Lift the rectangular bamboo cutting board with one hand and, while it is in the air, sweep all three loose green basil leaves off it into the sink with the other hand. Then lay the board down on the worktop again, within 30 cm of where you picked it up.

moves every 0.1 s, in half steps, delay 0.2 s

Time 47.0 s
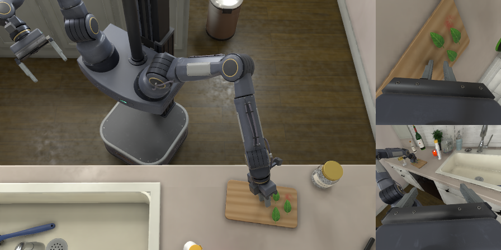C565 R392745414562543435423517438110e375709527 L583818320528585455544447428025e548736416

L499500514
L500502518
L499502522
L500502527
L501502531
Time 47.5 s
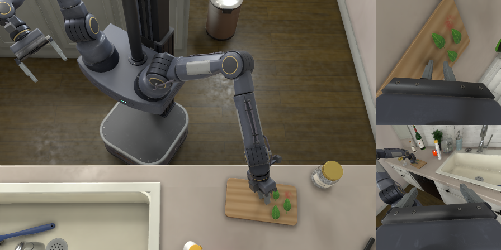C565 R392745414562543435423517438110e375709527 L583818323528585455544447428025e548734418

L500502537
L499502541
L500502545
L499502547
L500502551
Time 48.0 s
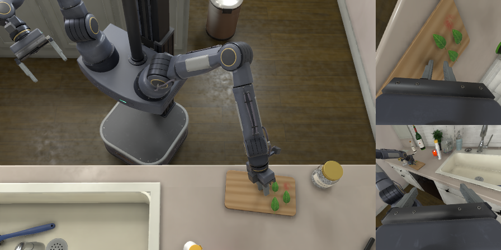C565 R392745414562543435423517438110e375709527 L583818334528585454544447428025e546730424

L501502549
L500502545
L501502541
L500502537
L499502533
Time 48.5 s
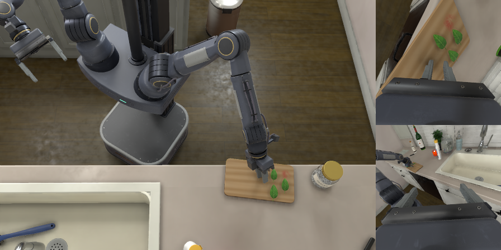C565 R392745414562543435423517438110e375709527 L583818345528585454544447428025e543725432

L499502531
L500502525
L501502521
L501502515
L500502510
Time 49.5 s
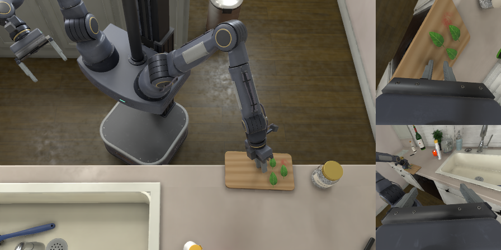C565 R392745414562543435423517438110e375709527 L583818353528585455544447428025e541722437

L500484502
L497468505497500497500
L492470519486502491500
L485486531475504486500
L481496539469504483500
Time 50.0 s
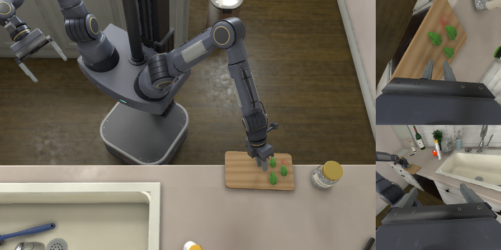C565 R392745414562543435423517438110e375709527 L582813355531580449541440431025e538719440

L479498538467504482500
L479496536469504485500
L479496536469504485500
L481496539469504483500
L480496541467504482500
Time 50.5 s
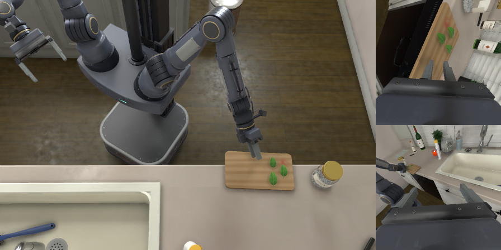C565 R392745414562543435423517438110e375709527 L577813365539559429529419449025e530713441

L483494539467504482500e540530538
L481496539467506482500e552544551
L483508529469506483500e573574574
L489520522469504485500e585608593
L493532513469504485500e583636595
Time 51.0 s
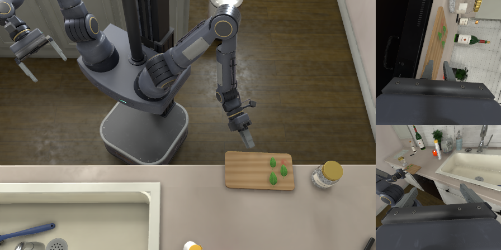C565 R392745414563543435423517438110e375709527 L572813375543528414513404475025e542724454

L496538507469504485500e569646584
L497532505476502488500e543622561
L498522502485502493497e521582536
L501510488493502496496e512544511
L504502472e511520488
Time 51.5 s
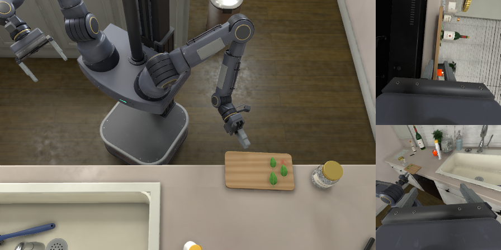C565 R392745414562543435423517438110e375709527 L571821377542502409500400498025e558756473

L508498457e513510468
L508498446500500500497
L507498450
L506498464500500500497
L502498482
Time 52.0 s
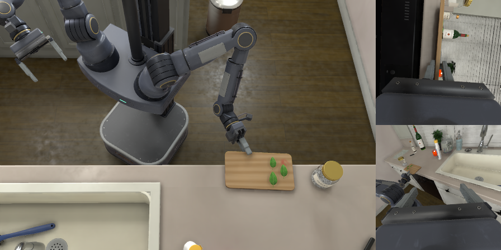C565 R392745414562543435423517438110e375709527 L573821366542500409500400500018e561760467

hold
hold
L500498500500500500497
hold
L500496502500500500497
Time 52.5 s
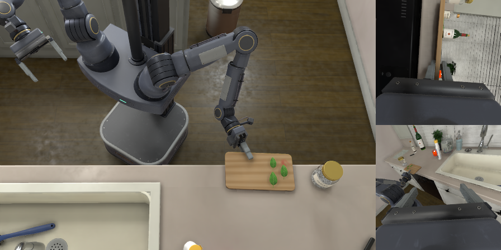C565 R392745414562543435423517438110e375709527 L574822364541501409500400499012e562761465

L498498502
hold
hold
hold
L500496500498500500496
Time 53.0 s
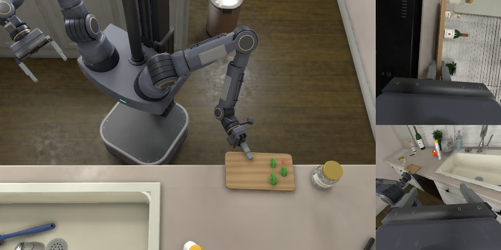C565 R392745414562543435423517438110e375709527 L574822364542501409500400499010e562760465

L500496500498500500497
L498492502
L498488502
L498480500
L498472500
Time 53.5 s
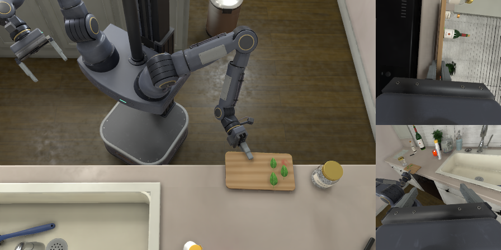C565 R392745414562543435423517438110e375709527 L574821364542501409500400499010e562760465

L498464502498500498500e489468495
L498462502497500497500
L500464500
L500470500
L498476500498500498500
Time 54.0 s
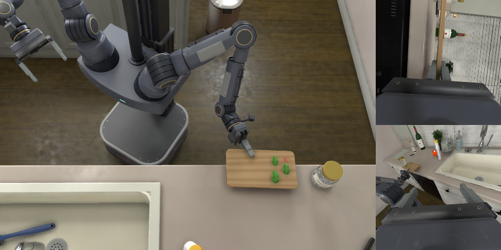C565 R392745414562543435423517438110e375709527 L574812364542500409500400500010e559751465

L498484502
L500490502
hold
hold
hold
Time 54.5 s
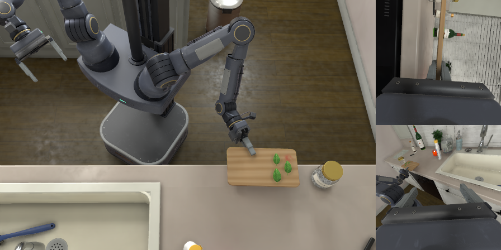C565 R392745414562543435423517438110e375709527 L574809364542499409499400500010e557748465

hold
hold
L498498498
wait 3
L496496501
L494496501498502500500
L490496500
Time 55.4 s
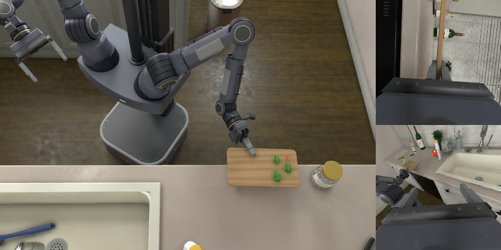C565 R392745414562543435423517438110e375709527 L574809363542499409499400500010e557748465

L490496500498504498500
L485496501500506498500
L485496501500506500500
L482494500498506500500
L480496499498506500500
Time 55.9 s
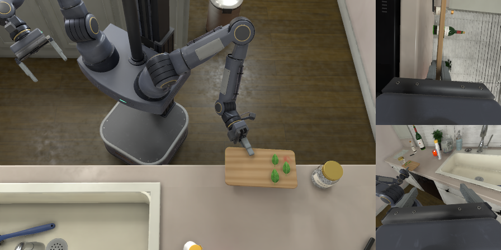C565 R392745414562543435423517438110e375709527 L571809363538500408499400500010e557748466

L478496499500508500500e497490497
L476496499500510498500
L473494500498510498500
L471494500498510500500
L469494499498512500500
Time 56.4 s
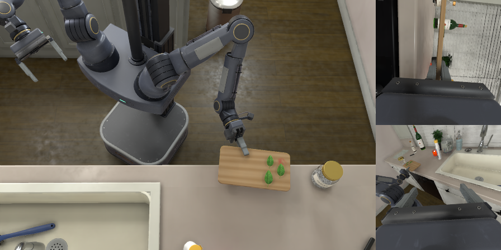C565 R392745414562543435423517438110e375709527 L565808363530500405498400500010e556746466

L468494497498512500500
L466494498498512500500
L464494498498514500500
L460494497500514500500
L458494496500514500500e497490493
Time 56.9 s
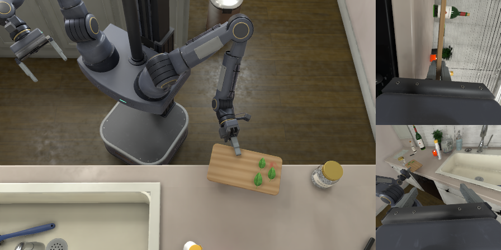C565 R392745414562543435423517438110e375709527 L557807362520499402499400500010e555746467

L455494498498516500500e500492492
L453492497498516500500e501496496
L452492495498516500500e501498496
L450492495498518500500
L448492496498518500500
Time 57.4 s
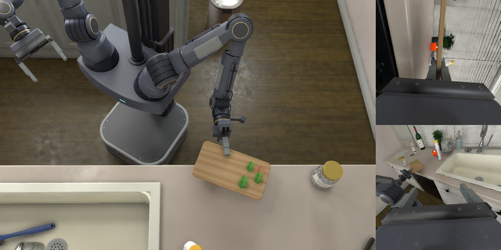C565 R392745414562543435423517438110e375709527 L544806361504500400499400500010e555744465

L446492496498518500500
L444492495498520500500
L442492495498520500500
L442492495498520500500
L438492494498520500500e505496477
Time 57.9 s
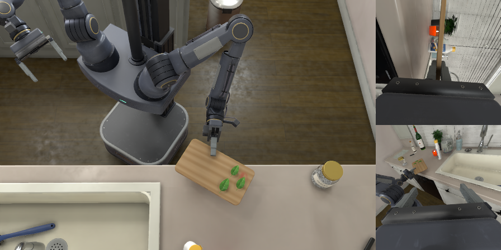C565 R392745414562543435423517438110e375709527 L531804360488499401499400501010e555743463

L434492493498522500500e507496471
L434490493498522500500e506500475
L432490493498522500500e508504475
L430490492500520500500
L426490491500522500500
